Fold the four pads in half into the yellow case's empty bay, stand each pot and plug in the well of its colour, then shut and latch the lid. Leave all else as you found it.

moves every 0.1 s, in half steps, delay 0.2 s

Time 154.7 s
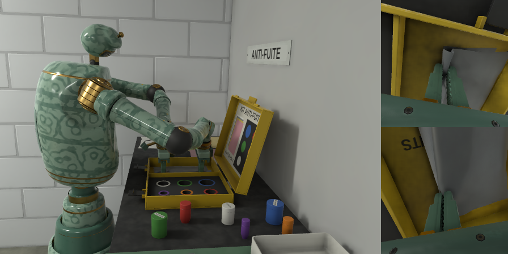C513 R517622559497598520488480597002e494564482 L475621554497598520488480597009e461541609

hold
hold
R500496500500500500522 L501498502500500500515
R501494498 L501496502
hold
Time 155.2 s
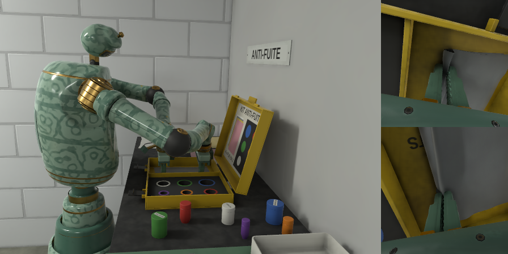C513 R517623558497598520488479597008e493565479 L476623552497598520488479597009e460542606

L500496500
R501492496496500499500 L500492494496500499500
R501484489491500499500 L501484489489500499500
R500474485485500498500 L500474485485500498500
R502464485480500498505 L500464485480500498505
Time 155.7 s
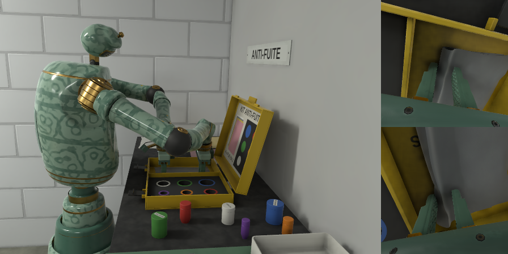C513 R518621556498598517488482598024e494563479 L476621551498599517488483598024e460541607

R500450494480500498500 L500452494480500498500
R499438504482500497512 L500440506483500499507
R497424518487500498500 L496428516487500500500e499464552
R496416526492500500508 L495420525494500500508e498456547
R496416535 L495418533
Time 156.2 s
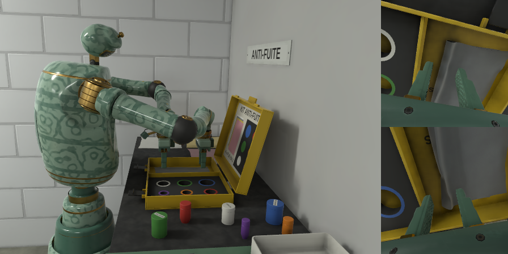C513 R518607556500600502488498599036e499552485 L476607551500600501488499599036e461534619

R495420539498500501506 L495420539500500500506
R494428542 L494428542
R495442537 L495442537501500502500
R496466522 L497468524
hold
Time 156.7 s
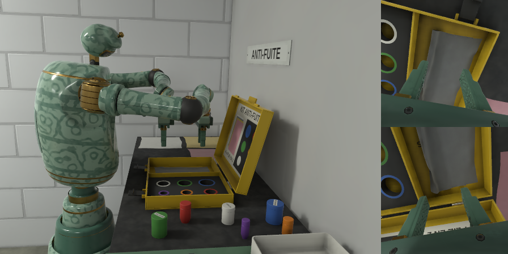C513 R516587566500600500487500599050e503538496 L475587561501600499488501599050e458520631

hold
hold
B500500501
B501501506
B503505516
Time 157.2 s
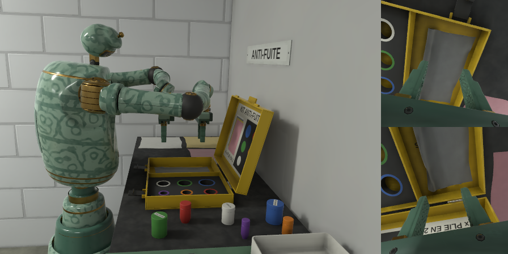C513 R516586567500600500487500599050e503537497 L475586562500600500488500599050e458520632

B505508528
B507511539
L499498502 B509515549
B510517557
B511519565
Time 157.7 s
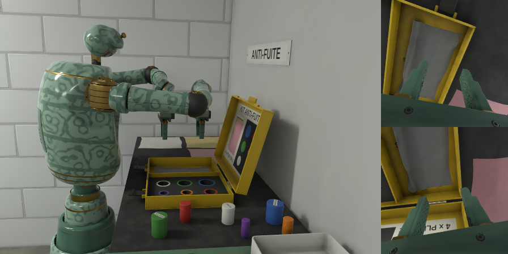C513 R515586584500600500478500597050e507537510 L474586575500600500478500597050e452519641

B513521571
B513523575
B513524577
B514523577
B513523576
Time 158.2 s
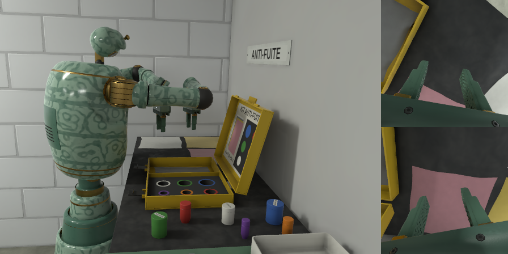C513 R503586629500600500453500588050e515537553 L466586610500600500453500588050e428519666

B512522573
B512520567
B511518560
B509516552
B508513543
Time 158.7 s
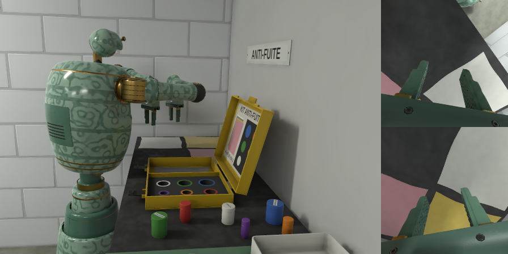C513 R478586671500600500431500572050e510537602 L447586642500600500431500572050e395519687

R499498498 B506509532
B504506521
hold
hold
hold
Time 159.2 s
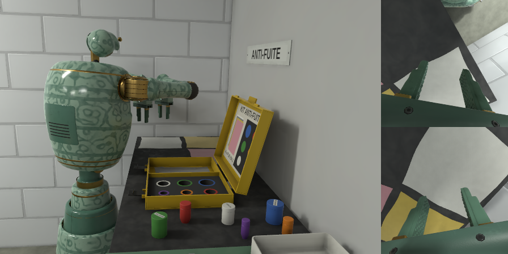C513 R463586688500600500422500563050e502537627 L436586655500600500422500563050e376519694

hold
hold
hold
hold
R512504507500514500500 L496504522500514500500
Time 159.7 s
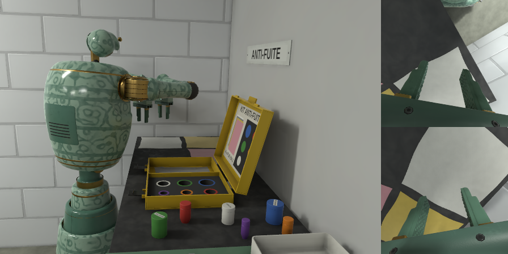C513 R463586688500600500422500563050e502537627 L436586655500600500422500563050e376519694

R524510516500528500500 L493510544500528500500
R527514521500534500500 L492516555500532500500
R527518519500534500500 L494518556500534500500
R527522515502534499500 L497522559500534500500
R526526515502534499500 L497528559500534500500
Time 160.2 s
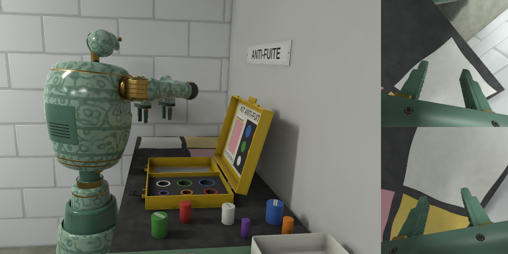C513 R469589692500600499439500579050e501538628 L435589666500600500439500579050e370526698

R524532516502534499500 L498534561502536499500
R521538514499534498500 L500538561502534499500
R518542511499532498500 L501542556502530499500
R513546509502528499500 L503546549500528500500
R511546507502522499500 L502548541500524500500
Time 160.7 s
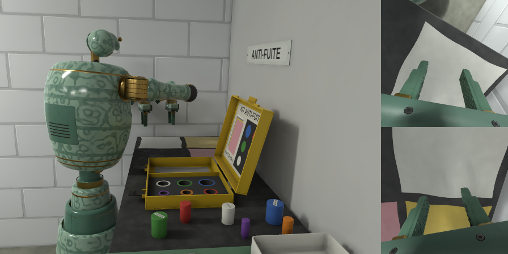C513 R475597695500600499465501594050e500540628 L435597681500600500465500594050e366535700

R508548506502518499500 L502548533502518499500
R506548505502514499500 L501548525501514498500
R503548503500510500500 L501548518501510498500
R502550501500508500500 L500550515502508499500e499542490
R500550500502506499500 L501550510500506500500
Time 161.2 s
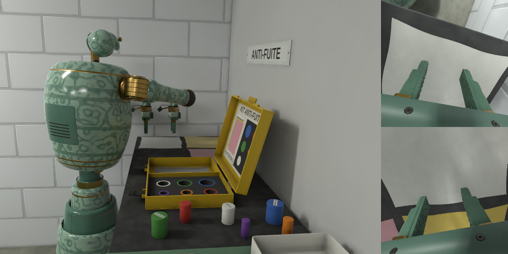C513 R477612698500600499484501599050e497549629 L435612692500600500484500599050e364548699

R500550500502504499500 L500550506500504500500
R500546500 L499546502
R500528500 L500528500
hold
hold
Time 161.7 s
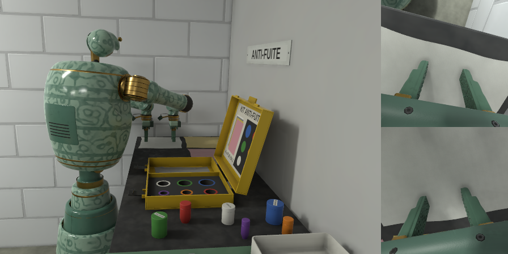C513 R478625698500600500487500599050e495555629 L435624693499600500487500599050e364557696

hold
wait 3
R498498501 L498498499
hold
hold
L500498500
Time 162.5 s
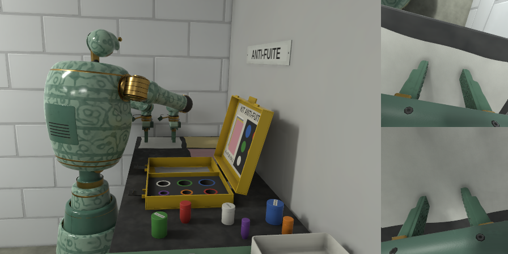C513 R478624698500600500487500599050e495555629 L435624693500600500487500599050e364557696

hold
R499500498 L500500500
R499504498 L499504498
R499506498 L499506498
R498506501 L500506500
R500506500 L500506500
R500506500 L499506498
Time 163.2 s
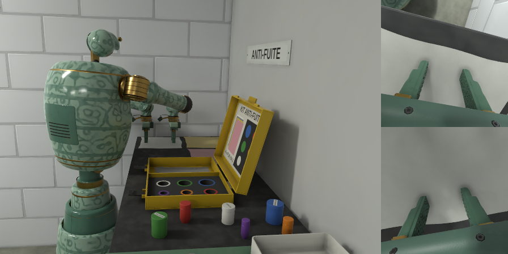C513 R477625698500600500487500599050e494556630 L435625694500600500487500599050e364557696

R499508498 L499506498
L499508498
hold
hold
R499506498498502501495 L499508498500502500495
hold
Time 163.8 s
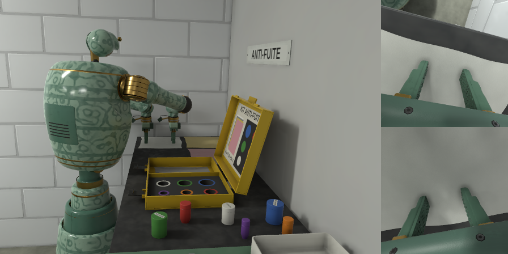C513 R477626698500600501487499599050e494556630 L435626694500600500487500599050e364558695

L498506501
hold
R501508498499500498495 L500506500500500500495
hold
R501506498498500501500 L498506501500500500497
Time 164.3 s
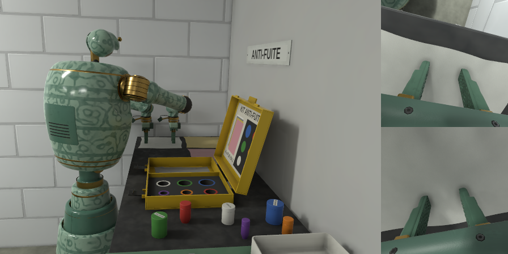C513 R477626698500600501488499599041e494556630 L435626693500600500488500599041e364558696

hold
R501508498498500501494 L498506501501500502496
hold
hold
L500508500
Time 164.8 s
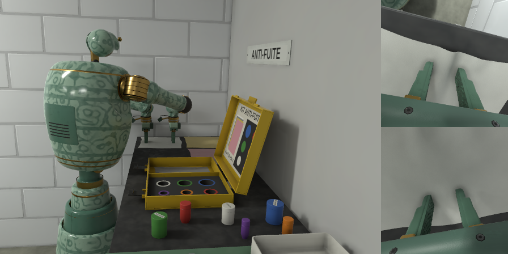C513 R477626698499600501488499599035e494556630 L435626693500600501488499599035e364558696

R501506498499498498495 L500508500500500500495
hold
R501508498 L498506501
hold
R501508498498500501494 L498506501500500500494
